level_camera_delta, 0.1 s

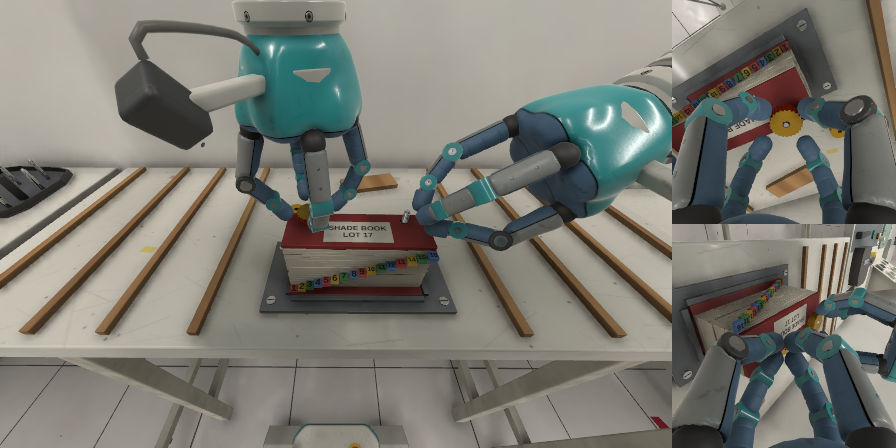R 83 123 146, -82 57 0, -40 -58 71, 7, tips 0 -10 123, 10 0 123, 0 10 123, -10 0 123. L -24 133 169, 0 100 0, -96 0 -29, 33, tips 0 23 122, 22 0 121, 0 -23 122, -24 0 122. Base. Head 0 43. Camera 234, 0 68 73, 100 0 0

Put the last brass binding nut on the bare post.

R507487502500500500501t500500500i501500500m500501500r499500500 L499497501500488500508t500504501i504500502m500496501r497500501 B500500500 E500500
